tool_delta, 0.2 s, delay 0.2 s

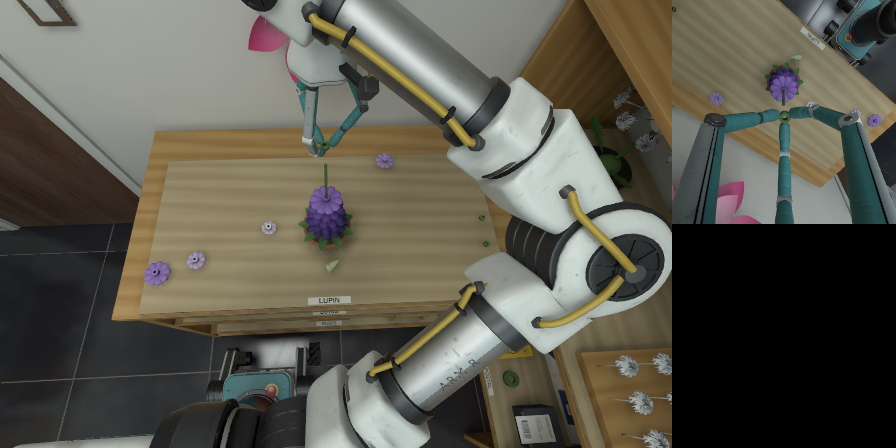R -11 422 336, 0 100 0, -99 0 -15, 12, tips 0 -13 199, 13 6 200, -8 6 199. Base. Camera 1587, 2 91 40, 100 -2 0

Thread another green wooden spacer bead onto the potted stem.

R500499515500500500488t500504499i495498498m503497498 B500500500
